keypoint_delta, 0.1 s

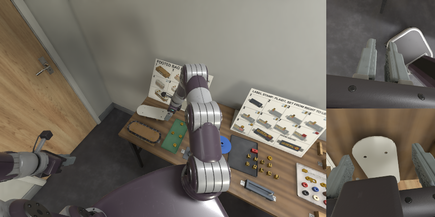R 37 796 567, -30 95 7, -29 -2 -96, 94. L -377 586 189, 13 92 38, 94 1 -34, 18. Base. Head -23 53. Camera 880, 0 80 60, 100 0 0

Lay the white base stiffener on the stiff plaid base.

R503517509498499503502502502 L500500501500501500500501500 B500500500
